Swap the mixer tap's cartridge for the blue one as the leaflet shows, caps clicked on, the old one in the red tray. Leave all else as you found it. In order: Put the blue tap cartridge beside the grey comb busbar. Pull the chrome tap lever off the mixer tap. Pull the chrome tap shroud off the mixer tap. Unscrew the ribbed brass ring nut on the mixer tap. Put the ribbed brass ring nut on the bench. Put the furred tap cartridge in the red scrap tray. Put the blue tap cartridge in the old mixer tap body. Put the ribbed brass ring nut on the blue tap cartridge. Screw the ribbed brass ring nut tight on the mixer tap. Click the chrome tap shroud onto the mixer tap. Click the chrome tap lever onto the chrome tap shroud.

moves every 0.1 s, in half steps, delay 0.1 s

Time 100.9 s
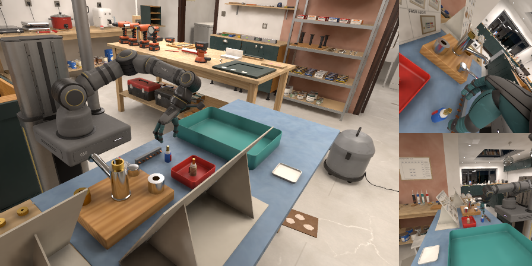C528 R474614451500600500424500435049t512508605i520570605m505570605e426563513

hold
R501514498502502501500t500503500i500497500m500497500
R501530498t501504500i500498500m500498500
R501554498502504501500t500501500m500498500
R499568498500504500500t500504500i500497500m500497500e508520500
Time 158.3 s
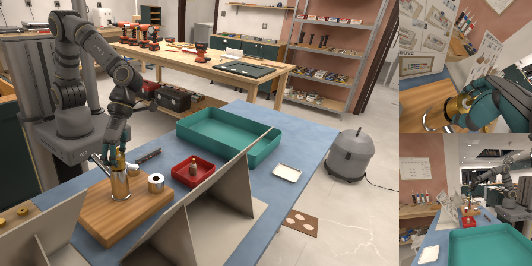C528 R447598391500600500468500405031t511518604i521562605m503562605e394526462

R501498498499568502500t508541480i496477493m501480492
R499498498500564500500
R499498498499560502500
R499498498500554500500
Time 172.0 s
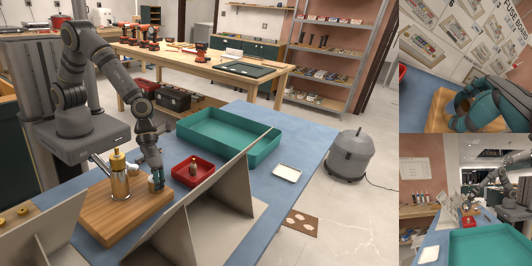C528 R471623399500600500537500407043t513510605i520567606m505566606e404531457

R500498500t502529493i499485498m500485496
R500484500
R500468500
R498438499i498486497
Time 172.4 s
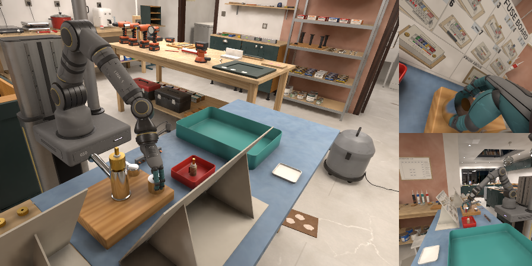C528 R471622399500600500537500407041t513512605i521566606m505566605e403531458

R498414499t501521495i498490498m500489497
R499388498500502500500
R501370498500504500500t501521496
R501358498502506501500
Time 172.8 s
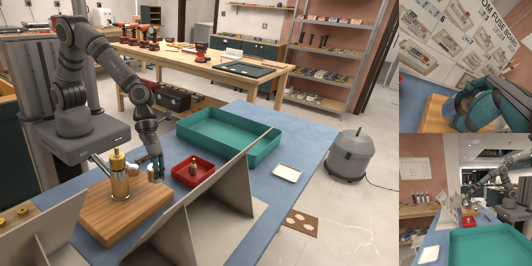C528 R471607399500600500537500407041t513512604i520566605m505566605e397527461

R494358498502506501500t502522495
R481370495502506501500t502525494i499488498m500488497
R464390488500508500500t502528493i498487498m500486496
R436420477500508500500t502529493i498486498
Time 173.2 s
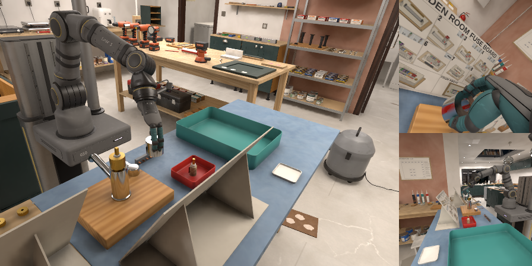C528 R471587399500600500534500406041t513512604i520566605m505566605e394526464

R414450467500508500500t501521496i498490499m500489498
R398482463500506500500t501520496
R398504463499506502500t501522495m500489497
R420528473t502525495i499488498m500487497
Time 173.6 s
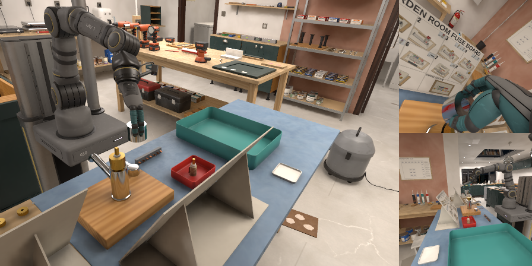C528 R456576394501600500530500404041t513512604i520566606m505566606e385523470

R449544481t502527493i499486497m500486495
R476552490t502528493m500485496
R491548496
R499532498t501521496i498490499m501489498
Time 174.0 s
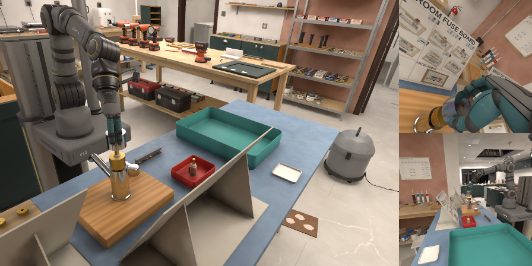C528 R447583391500600500528500404041t513512604i521566605m505566605e384523470

Ri498491499m501490498
hold
R500500500m500489497
hold
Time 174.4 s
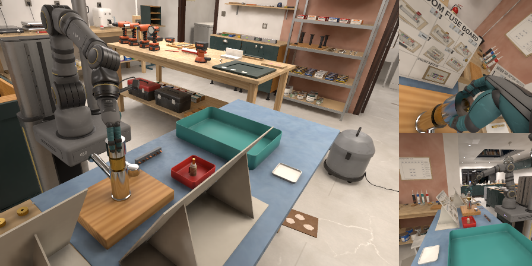C528 R447586391500600500528500404041t513512604i520566606m505566606e384523470

hold
R501500498t501526494i499487498m500487496
R501504498t502527494m500486496
R499508498
R498510499
R498512499
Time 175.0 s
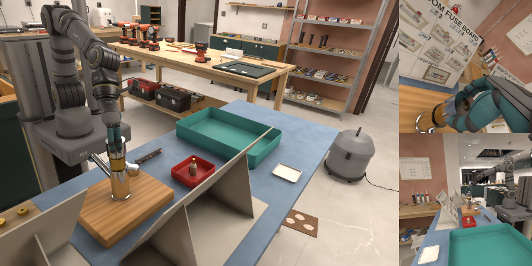C528 R447587391500600500528500404041t513512604i521566606m505566606e384523470

R500512500
R501514498
R501514498
R501514498
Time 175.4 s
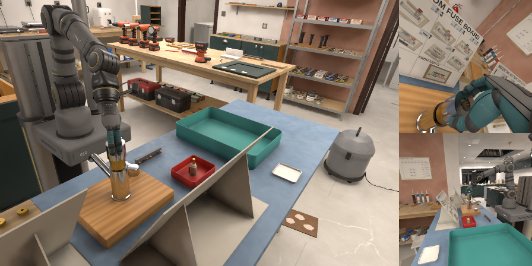C528 R447589391500600500528500404041t513512604i521566606m505566606e384523470

R500512500
R500512500
R500512500
R501514498
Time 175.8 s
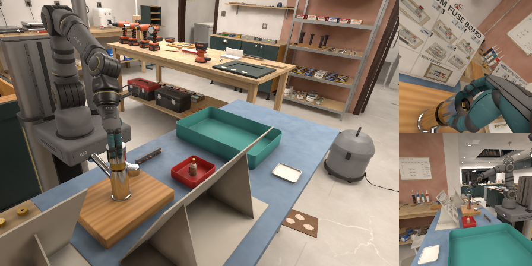C528 R447591391500600500528500404041t513512604i521566606m505566606e384523469

R501514498
R501514498
R501514498
R500512500
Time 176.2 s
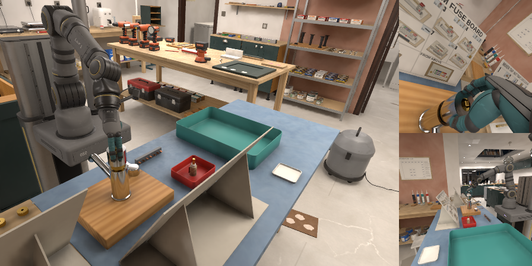C528 R447594391500600500528500404041t513512604i521566606m505566606e385523469

R500512500
R500512500
R499512498
R499512498
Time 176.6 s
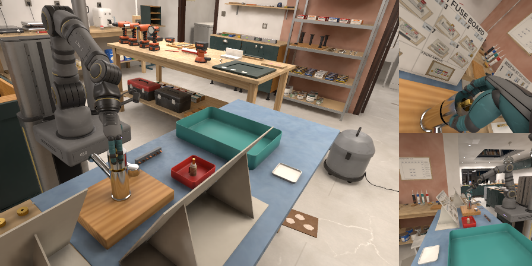C528 R447596391500600500528500404041t513512604i521566606m505566606e385523468

R499510498
R500510500
R500510500
R501514498t503531492i497485497m500484495
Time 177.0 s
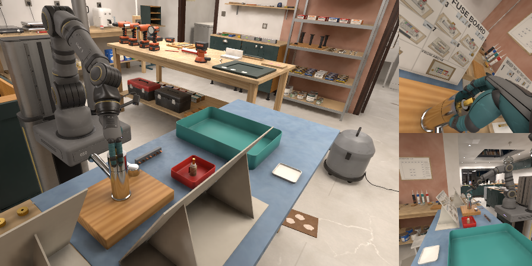C528 R447597391500600500528500404041t513512604i521566606m505566606e386523468

R501516498t503534489i497483496m500483494
R501520498t504537488i497481496m500481494
R500522500t504537487
R500524500i498482496
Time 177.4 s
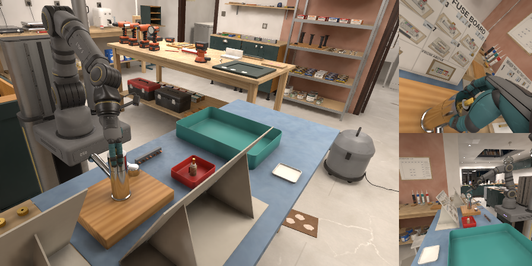C528 R447598391500600499528499404040t513512604i520565605m505565605e386523468

R500528500
R501500496500500500500
R501500498502500501500
hold
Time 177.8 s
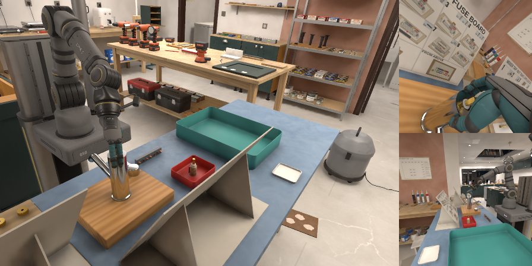C528 R447598391501600499528499404040t513512604i520566605m505566605e386523468

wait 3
Rt503532491i498484497m500484495
R500502500t501514498i499493499m500493499
R500502500502500501500t500499500i500501500m500500501
Rt500499500m500501500
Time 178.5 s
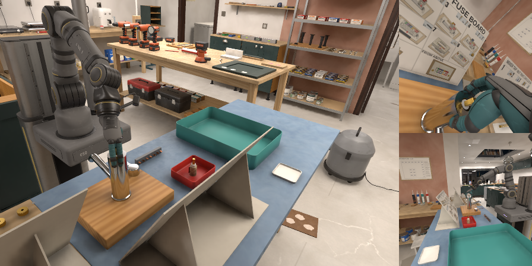C528 R447598390500600499528499404042t513511604i520566605m505566605e386523468

Rt500498500i500502500m500501500
Rt500498500i500502500m500502499
Rt500496500i500504500m500504500
Rt500492500i499510500m500510500
Rt500490500i499511500m500512500
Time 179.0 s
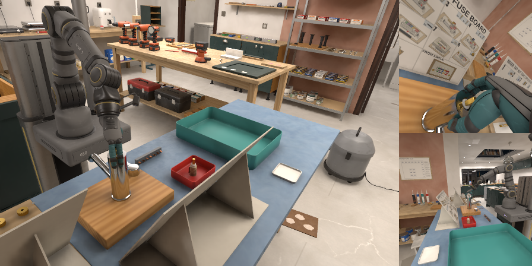C528 R447598391500600500528500404050t513507604i521570605m505570605e386523468

Rt500493500i500507500m500508500
Rt500497500i500502500m500502500
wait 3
R501496498
R501484498
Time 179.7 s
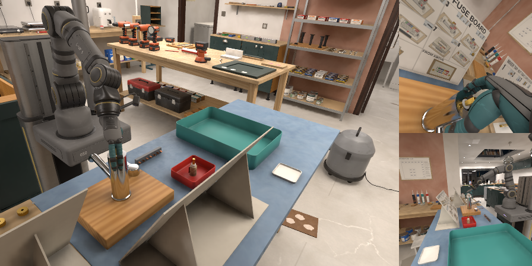C528 R447598391500600500528500404066t513500604i520579605m505579606e386523468

R501468498
R498446499
R498426499
R499424510500504500500
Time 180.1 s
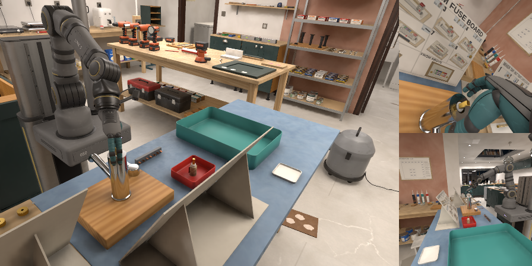C528 R447592391500600500528500404066t513500604i520579605m505579606e385523469

R502434523500506500500
R507456552500512500500
R511472577502518501500
R512494598502526501500
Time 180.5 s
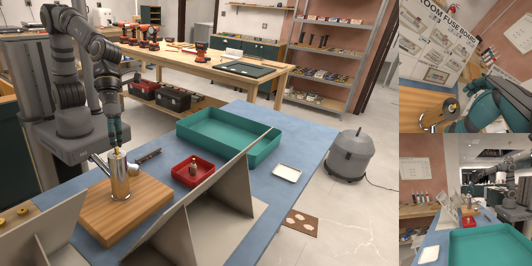C528 R448581398501600500523500403066t513500604i520579605m505579606e381522474

R510514604502532501500
R509544591502536501500
R508572570501540502500
R507600543501540502500
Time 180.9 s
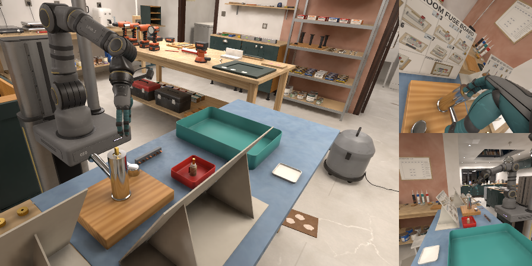C528 R449585412501600500506500400066t513500604i520579605m505579606e379522478

R505616522502540501500
R502620509500536500500
R499616502500528500500
R500598500500518500500
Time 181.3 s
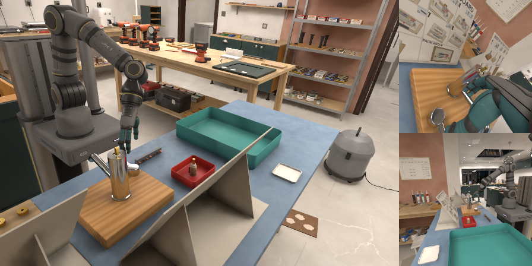C528 R450606417500600501482501402066t513500604i520579605m505579606e388523471

R500578500501510498500
R500548500
hold
hold
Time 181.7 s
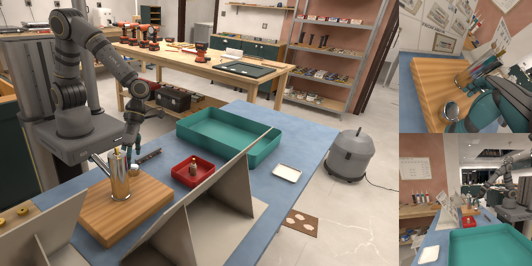C528 R450616417500600501477501403066t513500604i520579605m505579606e392525467

R499500498
R499500498
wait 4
R499500496
hold
hold
